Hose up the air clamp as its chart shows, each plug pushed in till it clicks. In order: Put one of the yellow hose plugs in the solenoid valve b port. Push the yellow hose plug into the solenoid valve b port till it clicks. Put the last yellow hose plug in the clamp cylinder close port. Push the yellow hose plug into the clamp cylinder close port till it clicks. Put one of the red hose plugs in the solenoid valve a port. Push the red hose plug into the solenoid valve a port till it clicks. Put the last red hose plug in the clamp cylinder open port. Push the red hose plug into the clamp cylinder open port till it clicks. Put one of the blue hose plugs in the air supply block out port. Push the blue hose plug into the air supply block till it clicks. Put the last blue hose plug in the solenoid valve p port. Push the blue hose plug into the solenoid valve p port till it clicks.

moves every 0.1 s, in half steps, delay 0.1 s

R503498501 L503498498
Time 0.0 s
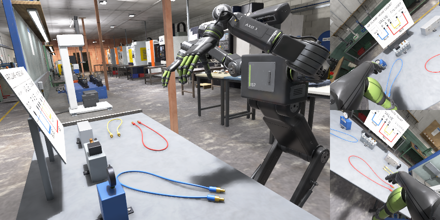C515 R511542557500600500410500457096t515488623i521606624m504606625r487607622l472604602e571490635 L526522438500600500590500543096t515512623i521394624m504394625r487393622l472396602e607511416

Lm500502500
L503498501i498500500m500519499r500511501l500502501
R503496498 Li496500500m500544485r500542494l502524507
Li495500500m501556462r502564467l506554496
Lm502543456r503553448l507562468
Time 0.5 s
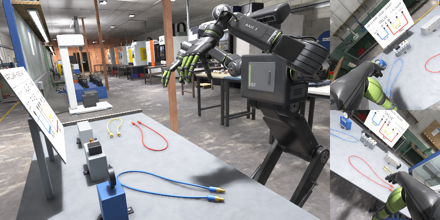C515 R511542557500600500410500457096t515488623i521606624m504606625r487607622l472604602e571490635 L526522438500600500590500543081t515512623i518394624m504437611r488435615l474421609e607511416

Li498500500m502519467r502525453l504539454
Lr501504475l501512464
Lm501501493l501500485
Lm500500496r500500498l501500497
Lr500500498l501501497 B502498500
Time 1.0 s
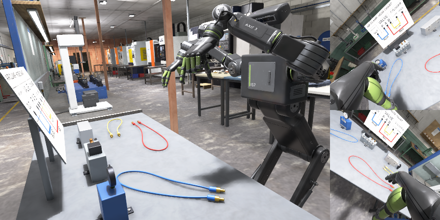C515 R511542557500600500410500457096t515488623i521606624m504606625r487607622l472604602e571490635 L526522438500600500590500543072t515512623i516395624m506456576r490460568l479461563e607511416

Ll500500498 B506493500
B511485501
Ll500500498 B517478501
B523471501
B528464502
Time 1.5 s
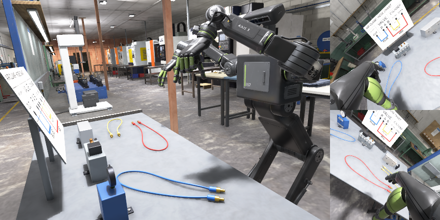C515 R501542562500600500410500457096t515488623i521606624m504606625r487607622l472604602e560490640 L517522443499600500590500543072t515512623i516395624m506456575r490460566l478461560e597511421

B532459502
B535455502
B538451502
B540449503
B541447503
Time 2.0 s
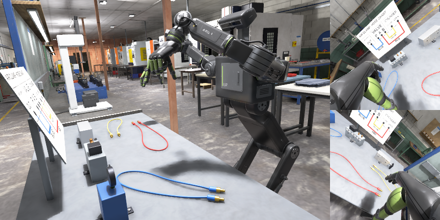C515 R472542575500600500410500456096t515488623i521606624m504606625r487607622l472604602e531490654 L488522456500600500590500544072t515512623i516395624m506456575r490460566l478461560e569511435

B542446502
B542446502
B541448502
B539450503
B536453502
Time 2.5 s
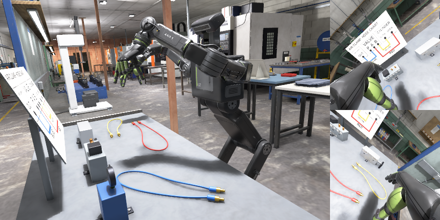C515 R438542591500600499411500455096t515488623i521606624m504606625r487607622l472604602e497490670 L456522472500600500589500545072t515512623i516395624m506456575r490460566l478461560e538511451

B533457502
B529463502
B524469502
B519475501
B514482501
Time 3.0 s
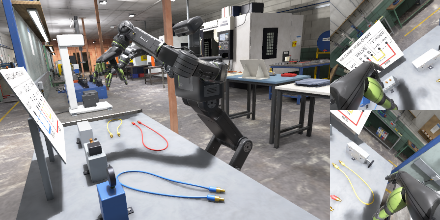C515 R417542600500600500411500455096t515488623i521606624m504606625r487607622l472604602e475490680 L435522482500600500589500546072t515512623i516395624m506456575r490460566l478461560e517511461

B509490500
hold
hold
hold
hold
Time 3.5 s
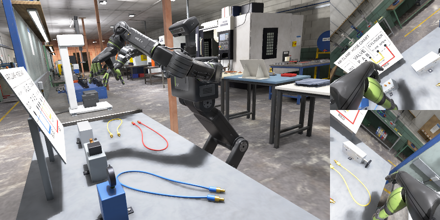C515 R414542601500600500411500454096t515488623i521606624m504606625r487607622l472604602e471490681 L433522482500600500589500546072t515512623i516395624m506456575r490460566l478461560e514511463

hold
hold
hold
hold
hold
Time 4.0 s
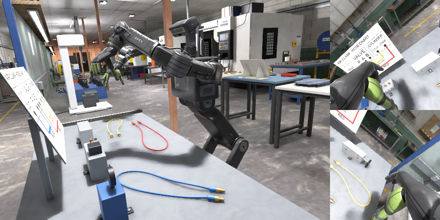C515 R414542601500600500411500455096t515488623i521606624m504606625r487607622l472604602e471490681 L432522483500600500589500546072t515512623i516395624m506456575r490460566l478461560e513511463

hold
R509498515 L503514510497500499500t500498501i500502501
R515498533 L502532520493502497500t500492502i500508502m500500498r500499499l500500499
R523498547 L501548529492504495500t500494502i500506502m500500499l501500500
R528498558 L503556536490504495500t500498501i499501501r500499500
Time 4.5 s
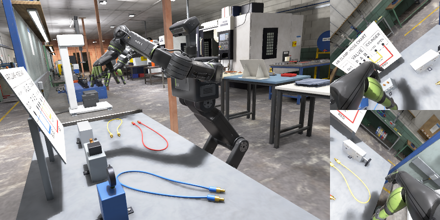C515 R416542608500600499411499455096t515488623i521606624m504606625r487607622l472604602e474498687 L432528486502600496590500544064t515507624i516401626m506456574r490460565l479461559e512514463

R530498561e500634542 L504560537490504495500t500498500i499501500r500500501l500500501
R527498549e468672517 L502552531490502495500t500494502i500509502r500501500l500499500
R523500538e452668482 L502544522492502495500t500499500i500501500m500500501
R519500535e464632471 L501538518493502497500t500489502i500506501m500500499r500500499l500500499
R521498534 L504536519493502497500t501474501i501520501m500500497r500500497l500500497
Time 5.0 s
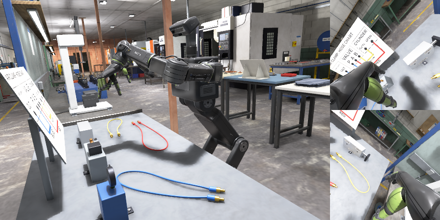C515 R422542620499600498411499455096t515488623i521606624m504606625r487607622l472604602e468539689 L432542494506599487591500542055t515502626i515408627m506456574r490460566l479460559e509519465

R523498538 L505534520493502497500t500502499i500493498m500501500r500500501l500501500
R527498549 L506546529491504496500t500503500i500492499m500500501r500500501
R535498570e524554497 L503574545487504494500t499514497i499480496m500500502
R537498581e537542508 L502596557483506491500t500504498i500496497
R530498566e535524512 L502602562481506492500t500503498
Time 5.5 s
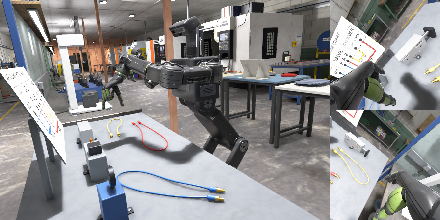C515 R430542636499600499411499455096t515488623i521606624m504606625r487607622l472604602e471555686 L432560504511597476592500539053t515499625i515407627m506456574r490460566l478461559e503525470

R521498539e522508510 L504600565481506492500t500499499i500503498
R512496516e512498509 L503594571481506492500t500496499
L503584580480506493500t500491501i500506501
R502496499 L503572591480506493500t500498500i500501499e445528591
L501566588483506494500e454528591
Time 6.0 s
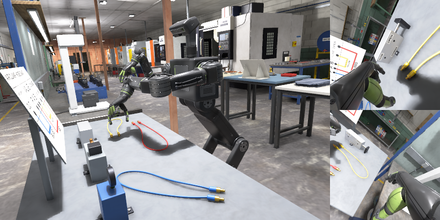C515 R432542641499600500411499455096t515488623i521606624m504606625r487607622l472604602e474556688 L433585524515589458594500534045t515494625i515413626m506456574r490460566l478461559e490535488

L503560568488504496500t499502499
L504550542492502498500e486542550
L503536517e497536525
L504522502e502526508
Lt501500500
